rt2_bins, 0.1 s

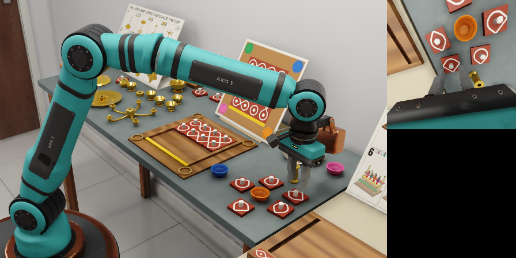R 624 -567 59, 0 0 -100, -6 100 0, 32. Camera -83 -1249 703, 45 76 -46, 86 -51 0

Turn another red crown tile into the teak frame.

0 128 128 128 129 128 128 180
